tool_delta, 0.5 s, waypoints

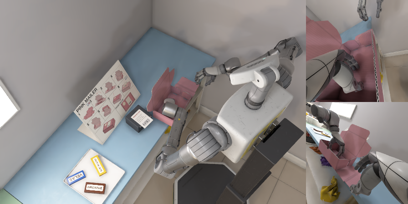R 326 1666 1171, -40 90 -15, -92 -40 4, 49, tips 13 18 134, 25 83 136, 6 84 136, -11 84 131. L 121 1728 999, 0 100 0, -4 0 -100, 44, tips 14 -21 134, 25 -80 135, 7 -83 135, -12 -84 131. Base. Camera 2527, 1 85 53, 100 -1 0

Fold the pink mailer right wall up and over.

R495486508492500499503t500498500i500503500m500503500r500503500 L500502510500500500503t499502501i500498501m500499500 B500500500
